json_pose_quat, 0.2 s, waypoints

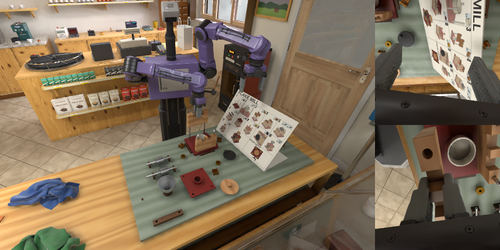R 392 103 208, 0 0 -100, 97 24 0, 20. L 459 366 379, 0 0 -100, 0 100 0, 94. Base. Camera 1300 -119 816, -79 14 -59, 18 98 -1
{"right": {"position": [0.392, 0.103, 0.208], "rotation": [0.002, -0.616, -0.788, 0.000], "gripper": 0.020}, "left": {"position": [0.459, 0.366, 0.379], "rotation": [0.000, 0.000, 1.000, 0.000], "gripper": 0.094}, "base": [0.000, 0.000, 0.000]}

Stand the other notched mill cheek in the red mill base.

{"right": {"position": [0.392, 0.103, 0.199], "rotation": [0.000, -0.622, -0.783, 0.000], "gripper": 0.000}, "left": {"position": [0.459, 0.365, 0.379]}, "base": [0.000, 0.000, -0.001]}
